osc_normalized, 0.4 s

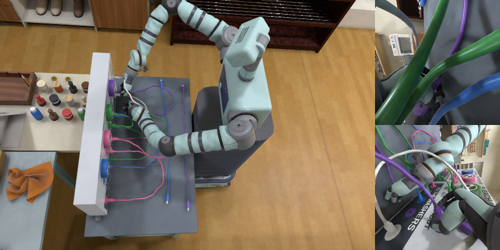R 565 -99 163, 57 0 -82, 0 100 0, 4, tips 14 27 90, 15 50 92, 6 38 53. L 559 -80 9, 65 -6 -76, 9 100 0, 0, tips 15 -33 91, 17 -41 92, 5 -38 52. Base. Camera 413 653 1382, -13 -42 -90, -99 5 12

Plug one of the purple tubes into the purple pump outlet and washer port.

[0.000, 0.000, 0.000, 0.000, 0.000, 0.000, 1.00, 0.000, 0.000, 0.000, 0.000, 0.000, 0.000, 0.000, 0.000, 0.000, -0.002, 0.001, -0.020, 0.000, 0.000, 0.000, 1.00, 0.000, 0.006, 0.000, 0.000, 0.000, 0.000, 0.000, 0.000, 0.000, 0.000, 0.000, 0.000]
